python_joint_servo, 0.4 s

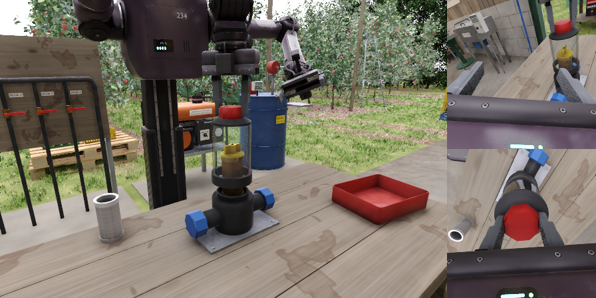R joints 122 -1 -132 78 -53 39 -141, 546 -6 286, 0 1 -100, 75 66 0, 48. L joints 21 95 -62 120 24 22 -132, 487 242 313, 68 -72 -14, -70 -60 -39, 110. Torso joints 807. Base. Camera 1039 -282 362, -85 44 -28, 46 89 -2
right.servo_j([2.122, -0.012, -2.307, 1.364, -0.930, 0.681, -2.464])
right.gripper.move(0.048)
left.servo_j([0.370, 1.661, -1.077, 2.100, 0.412, 0.376, -2.310])
left.gripper.move(0.110)
torso.move(0.807)
base.move(0.000, 0.000, 0.000)

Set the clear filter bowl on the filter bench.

right.servo_j([2.270, -0.012, -2.285, 1.310, -1.046, 0.851, -2.442])
right.gripper.move(0.038)
left.servo_j([0.370, 1.661, -1.076, 2.100, 0.411, 0.375, -2.310])
